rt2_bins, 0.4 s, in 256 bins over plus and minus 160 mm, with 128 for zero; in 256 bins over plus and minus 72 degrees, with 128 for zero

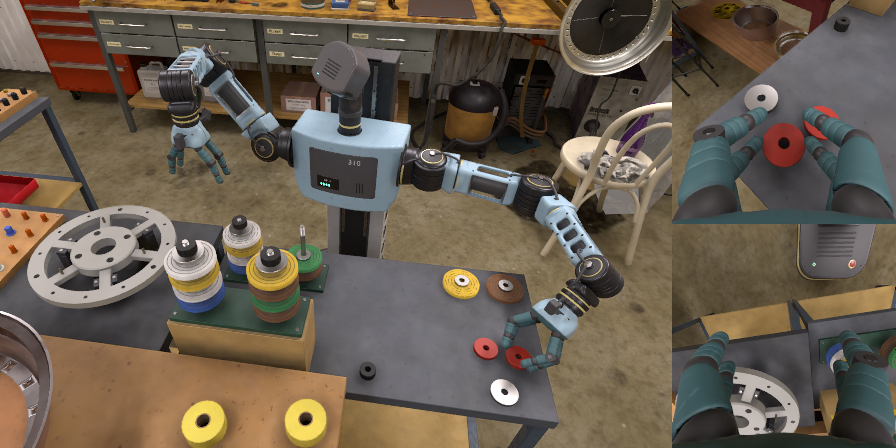R 329 -314 985, 0 0 -100, 0 100 0, 112, tips 19 -66 131, 19 66 131, -19 66 131, -19 -66 131. L 518 496 822, 56 -52 -64, -68 -74 0, 36, tips 19 27 131, 19 -25 130, -19 -31 131, -19 31 131. Base. Camera 1088 273 1610, -71 -21 -67, -29 96 1

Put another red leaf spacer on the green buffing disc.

0 128 128 128 128 128 128 0 128 128 128 128 128 128 128 128 128 128 128 128 122 92 177 128 128 124 163 128 128 128 128 128 128 128 130 128 128 127 129 128 128 128
